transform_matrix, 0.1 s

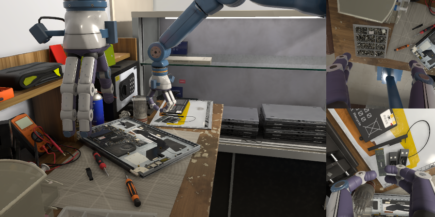R 628 -413 787, 0 0 -100, -86 52 0, 15, tips 0 -17 130, 12 15 130, -12 15 130. L 659 225 1011, 0 0 -100, 0 -100 0, 126, tips 0 75 145, 12 -74 147, -12 -74 147. Camera 508 638 1153, 10 -94 -32, -99 -10 -1
right matrix: -0.518 -0.855 -0.002 0.628 -0.855 0.518 0.000 -0.413 0.001 0.002 -1.000 0.787; gripper: 0.015; thumb: 0.000 -0.017 0.130; index: 0.012 0.015 0.130; middle: -0.012 0.015 0.130
left matrix: 1.000 0.000 -0.003 0.659 0.000 -1.000 0.000 0.225 -0.003 0.000 -1.000 1.011; gripper: 0.126; thumb: 0.000 0.075 0.145; index: 0.012 -0.074 0.147; middle: -0.012 -0.074 0.147

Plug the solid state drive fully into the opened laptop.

right matrix: -0.523 -0.853 -0.004 0.633 -0.853 0.523 0.004 -0.414 -0.002 0.005 -1.000 0.765
left matrix: 1.000 0.000 -0.002 0.660 0.000 -1.000 0.000 0.225 -0.002 0.000 -1.000 1.010
